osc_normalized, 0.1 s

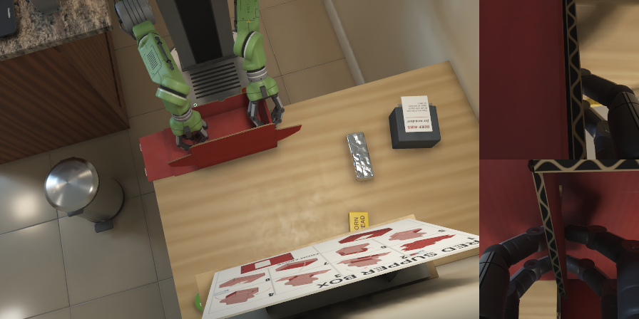R 575 -117 19, 24 -1 -97, 0 100 -1, 1, tips 19 -5 144, 18 12 139, -18 8 143, -18 -9 144. L 592 131 44, 71 5 -71, -4 100 3, 17, tips 18 5 145, 18 -28 145, -18 -22 145, -18 5 145. Base. Camera 1058 -1 1253, -30 1 -95, 26 96 -8

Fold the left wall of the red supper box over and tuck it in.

[0.001, 0.004, 0.032, 0.000, 0.000, 0.000, 0.80, 0.000, 0.000, 0.000, 0.000, 0.000, 0.000, 0.000, 0.000, 0.000, 0.000, 0.000, 0.000, 0.001, 0.003, -0.001, 0.000, 0.000, 0.000, 1.00, 0.000, 0.000, 0.000, 0.000, -0.036, 0.029, 0.000, -0.007, 0.011, 0.000, 0.002, 0.008, 0.000, 0.000, 0.000]
